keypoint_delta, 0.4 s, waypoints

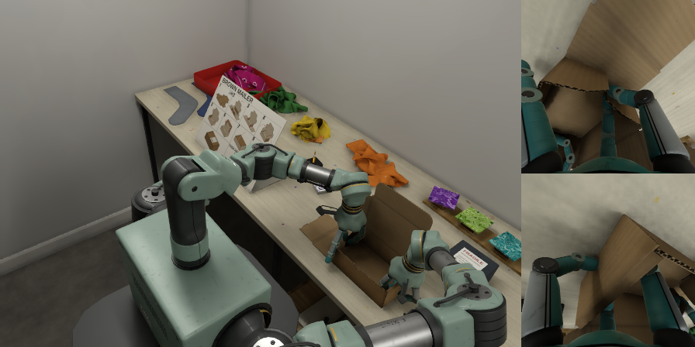R 413 966 673, -5 98 18, -59 -17 79, 6, tips 0 -23 133, 3 1 133, -7 1 133. L 302 947 836, 8 100 5, -25 -3 97, 67, tips 0 7 145, 88 -62 132, -9 -5 146. Base. Camera 984, 2 63 77, 100 -3 0

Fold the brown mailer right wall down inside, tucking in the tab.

R500502501506501492495498507t500516489i476487477m523489478 L499505501498499513503500490t500507499i507497493m495497500 B500500500
